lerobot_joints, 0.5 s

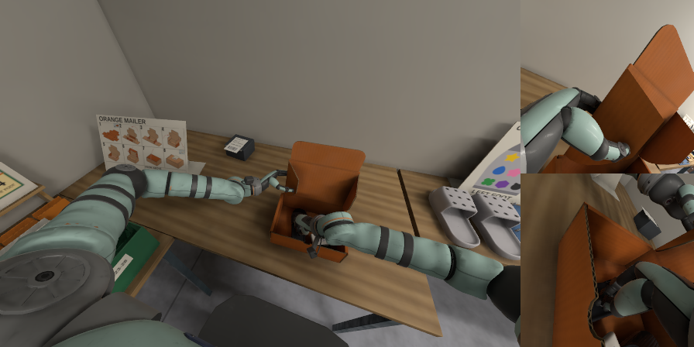R joints 59 36 -79 104 52 -58 58, 415 4 839, -1 -1 -100, 64 76 -1, 0, tips 11 42 101, 17 37 103, 3 39 103. L joints 56 55 -81 96 68 26 75, 511 65 977, -2 -100 -9, -100 2 1, 42, tips 13 -10 105, 18 -64 105, 3 -66 105. Torso joints 296. Base. Camera 109 30 1426, 65 25 -71, 33 -94 -2
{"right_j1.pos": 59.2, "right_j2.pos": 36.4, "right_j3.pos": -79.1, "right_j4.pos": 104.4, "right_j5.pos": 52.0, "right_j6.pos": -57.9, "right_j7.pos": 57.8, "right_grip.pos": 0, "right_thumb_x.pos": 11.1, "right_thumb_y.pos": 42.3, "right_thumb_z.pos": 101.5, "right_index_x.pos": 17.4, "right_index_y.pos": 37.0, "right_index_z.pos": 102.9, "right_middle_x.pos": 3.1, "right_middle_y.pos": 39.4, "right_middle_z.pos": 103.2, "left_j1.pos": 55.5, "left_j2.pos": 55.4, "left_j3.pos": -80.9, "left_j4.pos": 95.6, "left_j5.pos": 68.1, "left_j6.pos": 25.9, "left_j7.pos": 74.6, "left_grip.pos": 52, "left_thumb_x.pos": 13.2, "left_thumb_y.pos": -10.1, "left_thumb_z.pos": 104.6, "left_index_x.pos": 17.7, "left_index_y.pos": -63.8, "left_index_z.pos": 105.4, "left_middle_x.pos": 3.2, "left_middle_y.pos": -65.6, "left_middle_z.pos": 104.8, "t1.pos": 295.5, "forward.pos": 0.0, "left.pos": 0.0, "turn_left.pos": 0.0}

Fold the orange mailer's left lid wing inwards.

{"right_j1.pos": 58.8, "right_j2.pos": 36.3, "right_j3.pos": -79.3, "right_j4.pos": 103.9, "right_j5.pos": 51.6, "right_j6.pos": -57.3, "right_j7.pos": 57.5, "right_grip.pos": 0, "right_thumb_x.pos": 17.3, "right_thumb_y.pos": 68.1, "right_thumb_z.pos": 83.8, "right_index_x.pos": 15.4, "right_index_y.pos": 21.0, "right_index_z.pos": 92.7, "right_middle_x.pos": 4.6, "right_middle_y.pos": 29.8, "right_middle_z.pos": 97.5, "left_j1.pos": 52.2, "left_j2.pos": 52.6, "left_j3.pos": -75.4, "left_j4.pos": 95.5, "left_j5.pos": 76.5, "left_j6.pos": 22.0, "left_j7.pos": 66.0, "left_grip.pos": 20, "left_thumb_x.pos": 13.4, "left_thumb_y.pos": -19.5, "left_thumb_z.pos": 103.8, "left_index_x.pos": 17.7, "left_index_y.pos": -56.3, "left_index_z.pos": 104.4, "left_middle_x.pos": 3.3, "left_middle_y.pos": -59.4, "left_middle_z.pos": 104.8, "t1.pos": 295.2, "forward.pos": 0.0, "left.pos": -0.1, "turn_left.pos": 0.0}
